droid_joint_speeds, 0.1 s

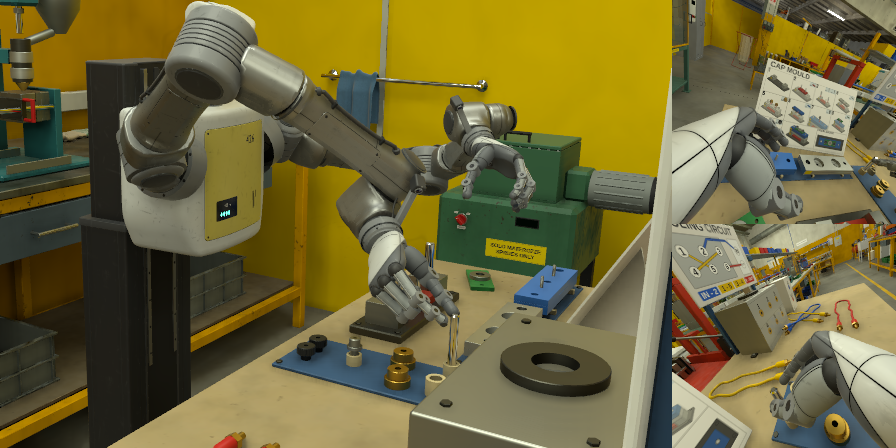R joints 117 64 -125 111 -129 82 12, 675 -375 100, 82 -7 -57, -9 -100 0, 12, tips 15 30 134, 16 71 136, 7 47 80, -11 44 71. L joints 55 52 -27 105 -105 58 -109, 628 53 181, -1 -82 -58, -100 2 0, 71, tips 12 -7 134, 25 -94 136, 7 -95 135, -11 -95 131. Torso joints 567. Base. Camera 963 -1408 484, -39 89 -24, 91 41 3

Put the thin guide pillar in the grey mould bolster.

[-0.06, -0.06, 0.02, -0.10, -0.01, -0.03, 0.00, 0.88, 0.000, 0.000, 0.000, 0.000, 0.000, 0.000, 0.000, 0.000, 0.000, 0.000, 0.000, 0.000, 0.00, 0.00, 0.00, 0.00, 0.00, 0.00, 0.00, 0.32, 0.000, 0.000, 0.000, 0.000, 0.000, 0.000, 0.000, 0.000, 0.000, 0.000, 0.000, 0.000, 0.000, 0.000, 0.000, 0.00]
